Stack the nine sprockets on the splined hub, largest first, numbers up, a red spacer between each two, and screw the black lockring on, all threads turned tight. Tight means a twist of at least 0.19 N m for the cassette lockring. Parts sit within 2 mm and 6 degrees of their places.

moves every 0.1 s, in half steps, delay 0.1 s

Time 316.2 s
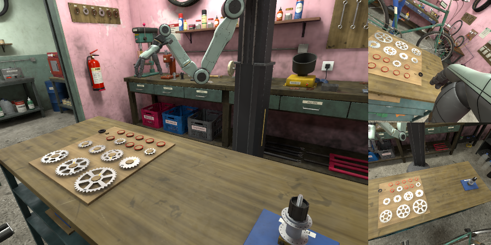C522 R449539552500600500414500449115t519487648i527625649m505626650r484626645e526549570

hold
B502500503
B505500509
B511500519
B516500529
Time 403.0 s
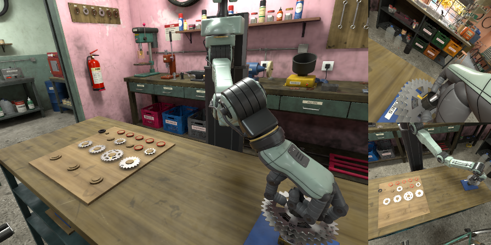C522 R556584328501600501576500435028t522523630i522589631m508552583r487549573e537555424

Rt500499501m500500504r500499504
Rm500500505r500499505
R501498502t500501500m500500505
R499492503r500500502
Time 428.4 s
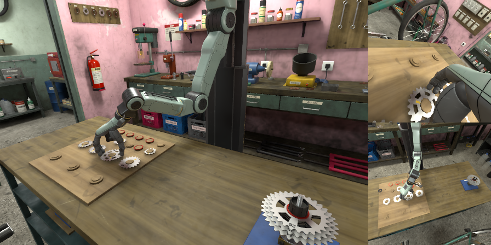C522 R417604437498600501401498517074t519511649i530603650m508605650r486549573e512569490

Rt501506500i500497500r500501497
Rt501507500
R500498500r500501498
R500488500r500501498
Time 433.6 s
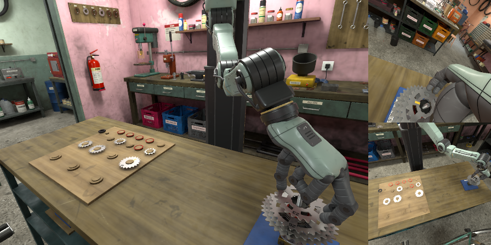C522 R557574328498600508557508418070t520513649i530601650m508604650r486552567e541528430

R496502505494500495500
R496502505491500494500
R498502504491500494500
R500504500495498496500
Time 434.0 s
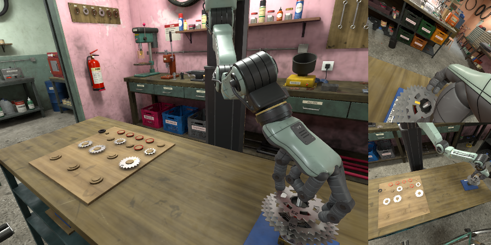C522 R556574329500600505557504418070t520514649i530601650m508605650r486552567e540532433

R502504499499496498500
hold
hold
hold
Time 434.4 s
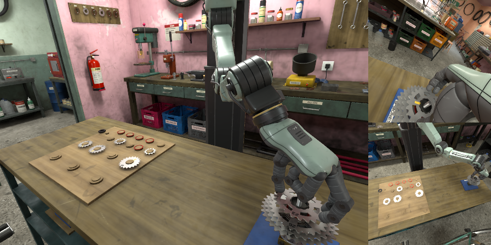C522 R556575329503600501559500419069t520514649i530600650m508605650r486552567e540534434

R500502500
R500508500
R500514500
R500516500
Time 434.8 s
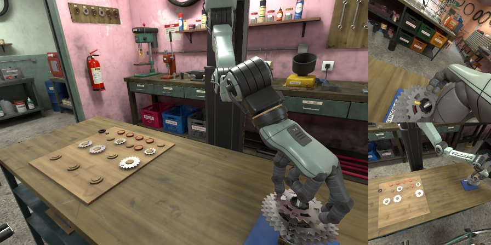C522 R556576329503600501559500419069t520514649i530600650m508605650r486552567e540534434

R500514500
R500510500
hold
hold
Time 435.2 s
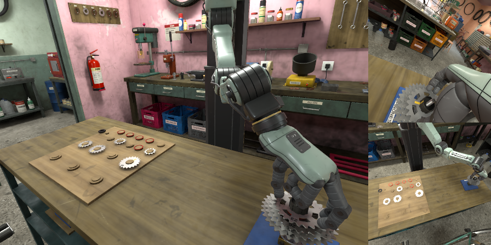C522 R556579329503600501559500419069t520514649i530600650m508605650r486552567e540534434

hold
R500500500t500505500i500501500m500495500r500499501
Rt500499500i500504500m500498500r500498505
Rt500493500i500507500m500502500r500500508
Rt500491500i500506500m500503500r500498510
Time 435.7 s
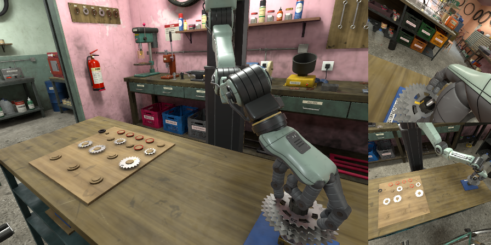C522 R557579329503600501559500419071t520513649i530602650m508604650r486550571e540534435

R500500500r500498508
Rr500498504
R500494500
R500484500
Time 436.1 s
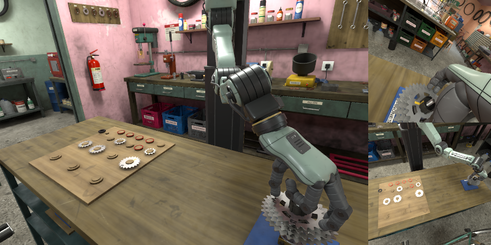C522 R557579329503600501559500419083t520505649i530607650m508607650r486548580e540534434

R500468500
R500454500
R500452500
R500462500
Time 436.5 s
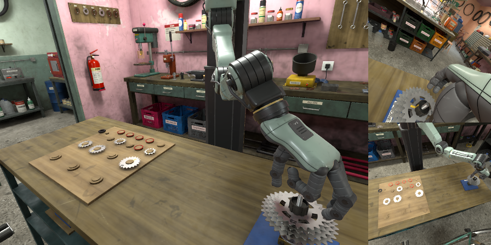C522 R557571329503600501559499419083t520504649i530607650m508607650r486548580e540533434

R500478500
R500492500
hold
hold
Ri500502500m500499500
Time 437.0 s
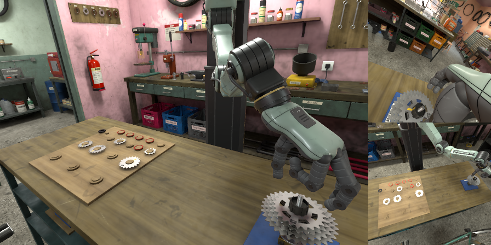C522 R557567329503600501559500419083t520504649i530607650m508607650r486548580e540531433

Rt500496500i498506501m499487498
Rt500490500i494512500m498460478
Rt500485499i493511500m499452456
Rt500487498i493511497m501464451
Ri495506498m501486468
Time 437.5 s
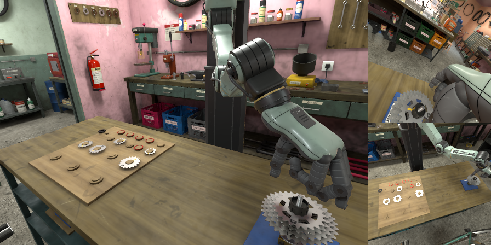C522 R557567329503600501559500419080t520494649i525619650m506567626r486548580e540531433

Rm501496487
Rm500499493
Rm500500495
hold
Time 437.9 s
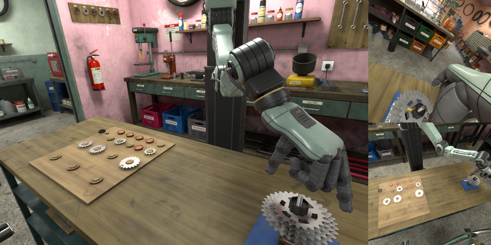C522 R557567329503600501559500419083t520487647i520625648m508552593r486548580e540531433

hold
R491492508t500505501i500494501
R480486521t500509501i500491501
R461492542500506500500t500511501i500489501
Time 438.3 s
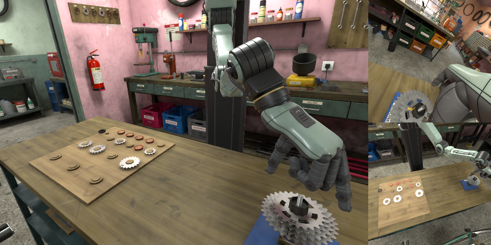C522 R556566330503600501559500419081t520488648i520623649m507553590r486548580e539532433

R442504564500512500500t499511500i499490500
R430514578500516500500t499510500i499490500
R423520582502518499500t500511500i500490500
R421524586503520501500t500509498i500490495
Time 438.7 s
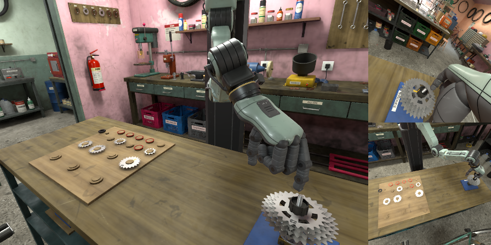C522 R544566342503600500552499415059t519503649i519609650m507553590r486548580e535545443

R421526586501520502500t501510492i501490489
R421524586501520502500t502511484i502490485
R419524587503520501500t502509484i501496492
R420524584503520501500i501497493
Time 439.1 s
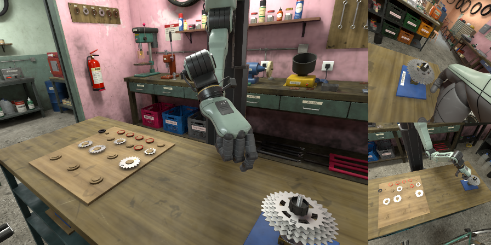C522 R527572361502600499538498408037t521517640i521594639m507553590r486548580e529558459

R420526584503520501500
R421526586501522502500
R421524586500522500500
R421524586503520501500
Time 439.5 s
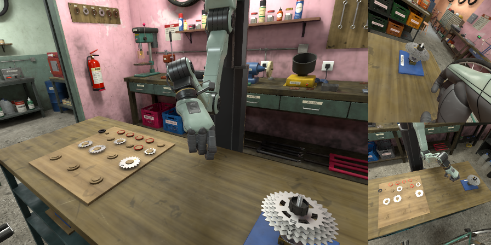C522 R511576378502600499525498403031t522522630i522591632m507553590r486548580e526567474

R421524586503520501500
R420526584501520502500
R420526584501520502500
R421524586501522502500
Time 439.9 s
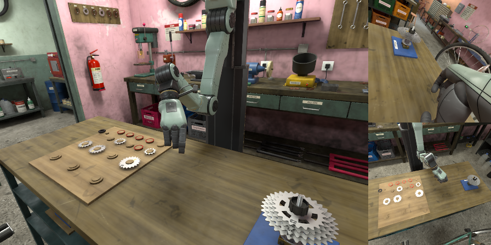C522 R492582399502600498507498400031t522522630i522591632m507553590r486548580e525572489

R419524587501522502500
R418524586501520502500
R420524584501520502500
R420524584501522502500
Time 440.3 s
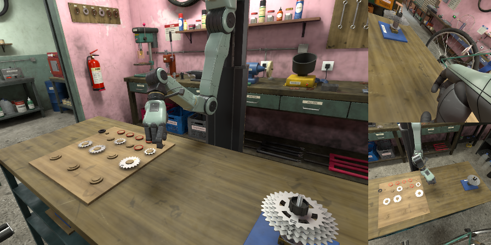C522 R474587418502600497491498400031t522522630i522591632m507553590r486548580e525575499

R421526586504522502500
R421524586504520502500
R420526584501520502500
R425532578501520502500
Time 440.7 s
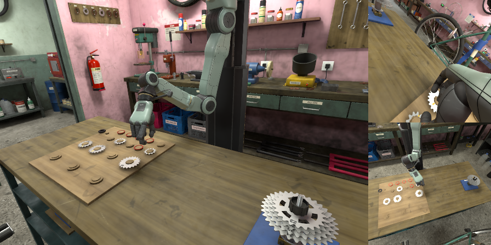C522 R457592437501600498475498403031t522522630i522591632m507553590r486548580e525576506

R436538569501518502500
R459540546501512502500
R480536521
R493522505
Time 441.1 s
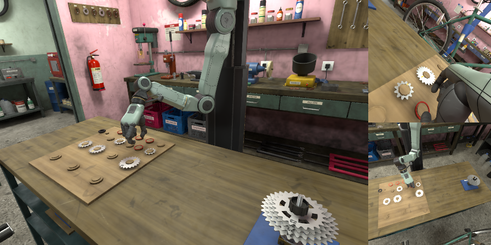C522 R444600451501600497464498407031t522522630i522591632m507553590r486548580e524577511

hold
hold
R500500500
hold
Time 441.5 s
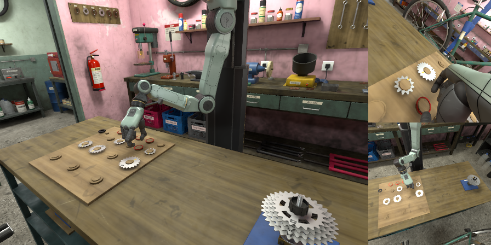C522 R443603452500600498463498407031t522522630i522591632m507553590r486548580e524577511

R500506500
R500512500
R500522500501500502500
R500528500
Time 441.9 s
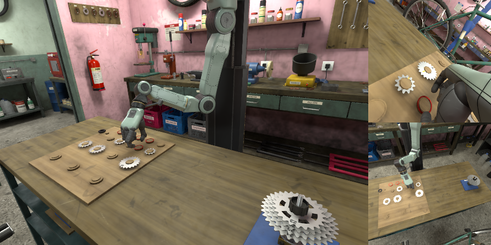C522 R443605452500600498463498407031t522522630i522591632m507553590r486548580e525577511

R500524500
R501516502
hold
hold
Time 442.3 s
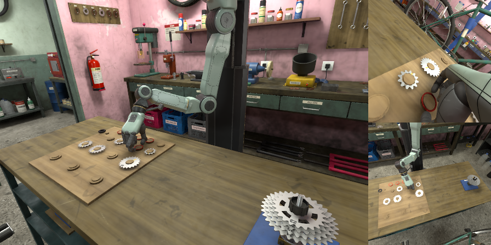C522 R443610452499600499463498407031t522522630i522591632m507553590r486548580e527577512

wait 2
Rt500503499i500497499
Rt501505499i501495499
hold
Ri500496499
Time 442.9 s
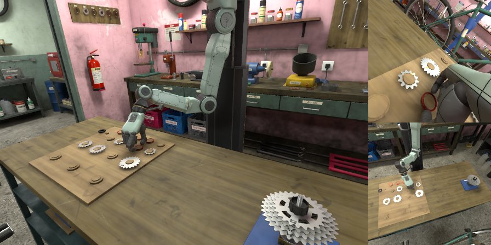C522 R443610452499600499463498407025t522525629i522587631m507553590r486548580e527577512

Ri500495500
Rt500502500i501495500
Rt499504499i500498500
Rt500501499i500499499m500500499
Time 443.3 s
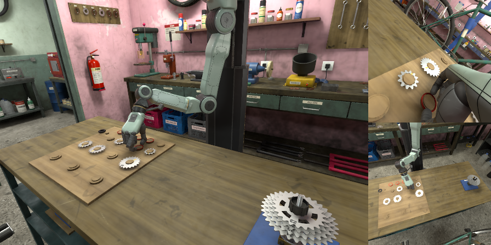C522 R443609452499600499463498407022t522527629i523583631m507553590r486548580e527577512

R500502500t500503499i500497499m500500497r500500497
Rm501500496r500500496
Ri501496499m501500496
Rm500500496r500500497
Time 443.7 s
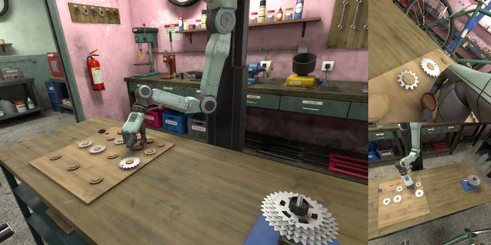C522 R443609452499600499463498407020t522528629i523583630m508553586r486548576e527577512

Rm500500496r500501497
Rt500503499
hold
R502498499
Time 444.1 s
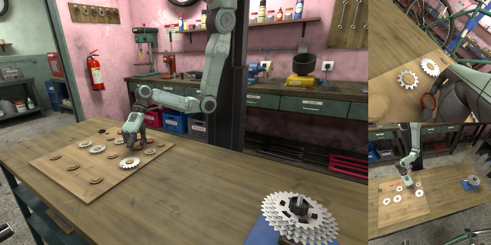C522 R443609452499600499463498407020t522529629i523583630m508553582r486549573e527577512

R500492500
R502480499
R502462496
R516452481m500500499r500501499
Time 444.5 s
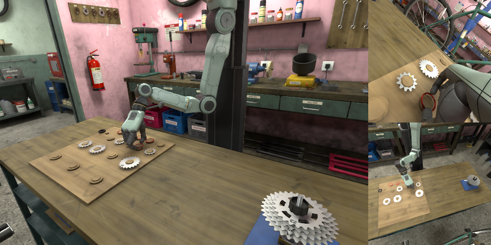C522 R443606452499600499463498407020t522529629i523583630m508553582r486549573e526577511

R538454457
R559462435
R572470421500502500500
R579476417
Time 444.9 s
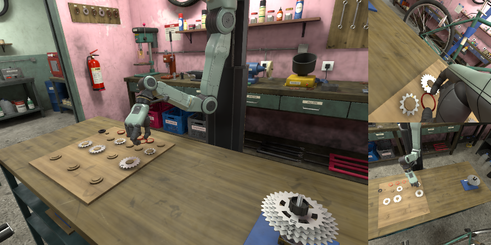C522 R450597443499600499463498407020t522529629i523583631m508553581r486550572e527577509

R579478414
R579478414499500498500
R579478414
R579476414499502498500
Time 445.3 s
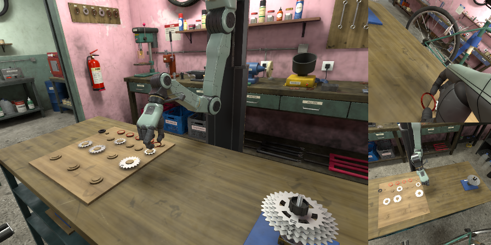C522 R470592422499600499462499407020t522529629i523583631m508553581r486550572e531577505

R577478415
R577478415
R579478414
R579478414
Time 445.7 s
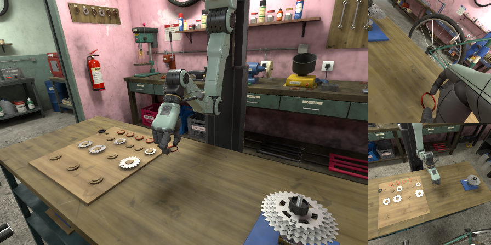C522 R488587403499600499461499408020t522529629i523583631m508553581r486550572e532576497

R577478415
R577476415497502499500
R579476414
R580478416
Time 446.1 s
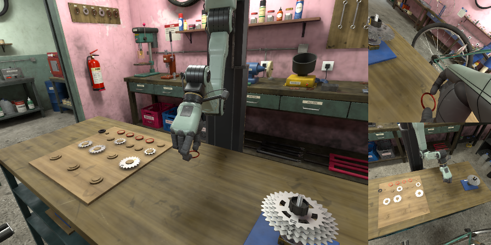C522 R503582386499600499460499408020t522529629i523583631m508553581r486550572e535573484

R579478417500500500500t501502499
R577478415
R577476415
R577476415497502499500
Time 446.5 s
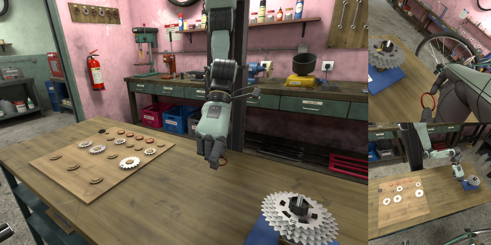C522 R523577365499600500460499408020t523529629i523583630m508553581r486550572e539566469

R577478415
R577478415
R577478415
R577482418499502498500
